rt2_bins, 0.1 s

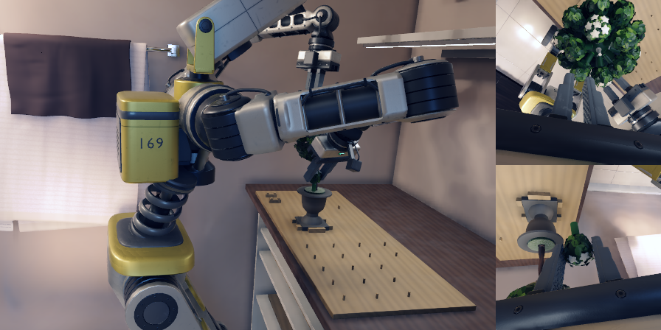R 345 13 981, -12 56 -82, -98 -20 1, 33. L 393 158 1164, -15 -11 -98, 44 -90 3, 13. Base. Camera -163 -886 1255, 33 91 -25, 94 -33 6

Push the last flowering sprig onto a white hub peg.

0 130 131 146 128 128 132 182 125 132 130 125 134 141 225 128 128 128
